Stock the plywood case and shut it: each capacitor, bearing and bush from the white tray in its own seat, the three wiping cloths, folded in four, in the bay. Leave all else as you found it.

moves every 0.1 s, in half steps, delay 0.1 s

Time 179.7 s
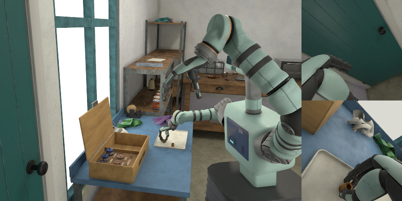C516 R528683647500600500413500549011t513526604i518549605m503549606e623632642 L525547425500600500598500519081t513510603i518411604m503410605e597552402

hold
R502476498
R499452496
R494432489
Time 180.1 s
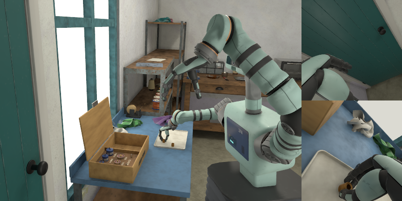C516 R528680646500600500413500549011t513525605i518549605m504549606e622629643 L525547425500600500598500519081t513510603i518411604m503410605e597552402

R486420480498498500500
R478422470498496500500t501510497i500494498m500496498
R471430457500492500500t501511497m500495498
R464448444500486500500t501512496i499493497
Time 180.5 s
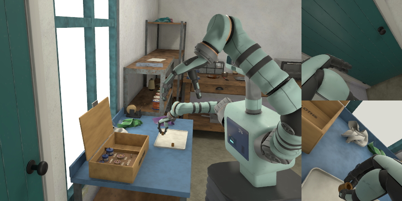C516 R524665641500600500412500547011t513525604i518549605m503549606e617620647 L525547425500600500598500519081t513510603i518411604m503410605e597552402

R458466433500480500500
R457478427500476500500i499493498
R457480425500474500500
R456482423498474500500
